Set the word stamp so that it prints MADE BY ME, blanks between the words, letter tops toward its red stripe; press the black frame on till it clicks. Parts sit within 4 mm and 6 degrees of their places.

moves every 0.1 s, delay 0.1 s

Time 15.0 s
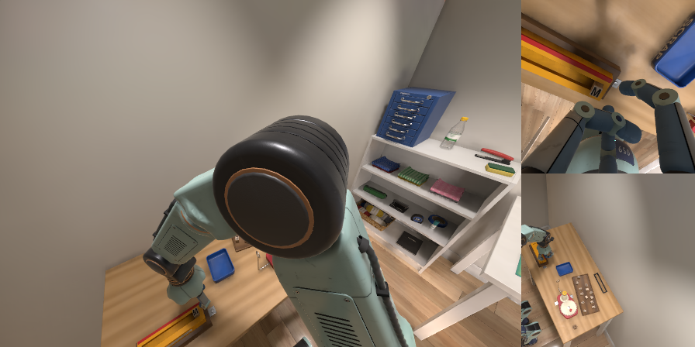C535 R454652310500600500584501554036t500529602i521512646m479513647e511526287

R519500554500504499500
R522500554501504499500
R524500551501504500500t500500499
R525500551501504500500
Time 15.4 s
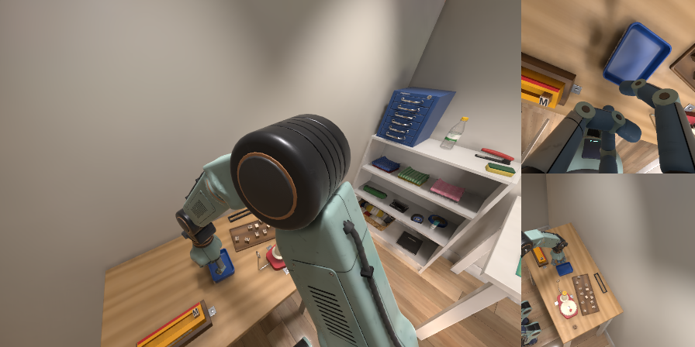C535 R463652334500600499587500549036t500529603i522512646m479513647e513529295

R526500552501504500500t500499500
R526500551501504500500t500500501
R527501551501504499500
R528503549501504499500
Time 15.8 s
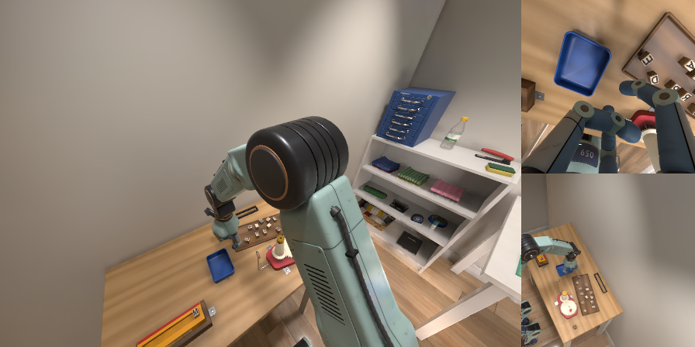C535 R474652356499600500590501544036t500528603i522512646m479513647e516533305

R530507548501505500500t500500499
R533511545500504500500
R532516540501503500500
R530519535501503500500
